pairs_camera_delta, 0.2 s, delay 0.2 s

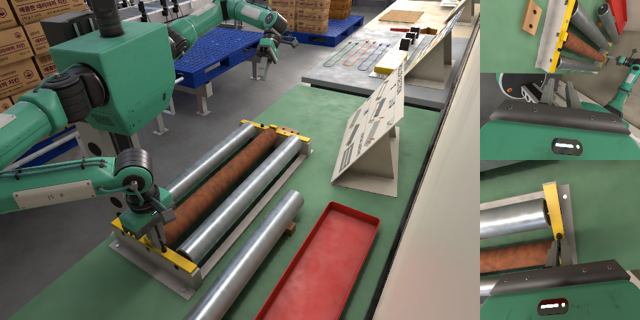R -190 189 741, 7 80 59, -56 52 -64, 5. L 84 -319 1201, -25 96 -8, -34 -16 -93, 24. Base. Camera 1517, -6 -80 -59

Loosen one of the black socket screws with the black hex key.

R: position x=+2 y=-29 z=-13 rotation rx=+0.2 ry=+0.3 rz=+0.4 grip=-5 | L: position x=+0 y=+0 z=+0 rotation rx=-0.1 ry=+0.0 rz=+0.0 | base forward=+0 left=+0 turn_left=+0.0
